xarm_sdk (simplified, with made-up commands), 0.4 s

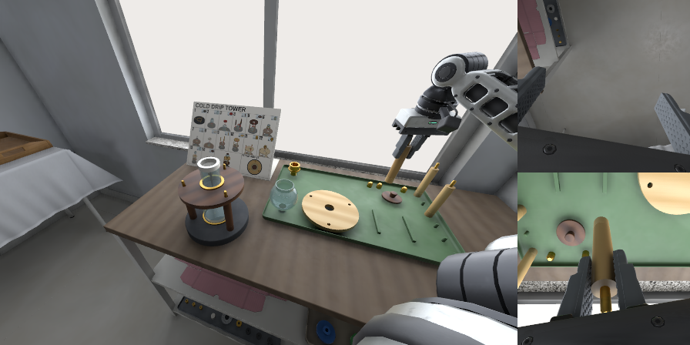R 291 -623 224, 12 -9 -99, 58 82 -1, 20. L 307 274 471, 0 -1 -100, -34 94 -1, 110. Base. Head -31 35. Camera 116 -45 465, 71 -42 -57, -51 -86 0
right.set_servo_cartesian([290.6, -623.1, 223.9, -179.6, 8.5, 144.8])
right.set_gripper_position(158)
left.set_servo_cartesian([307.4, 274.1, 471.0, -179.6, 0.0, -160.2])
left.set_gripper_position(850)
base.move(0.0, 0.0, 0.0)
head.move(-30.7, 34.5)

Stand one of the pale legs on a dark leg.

right.set_servo_cartesian([335.3, -529.5, 251.8, -180.1, 7.9, 146.4])
right.set_gripper_position(75)
left.set_servo_cartesian([307.4, 274.2, 470.9, -179.6, 0.0, -160.2])
base.move(0.0, 0.1, 0.0)
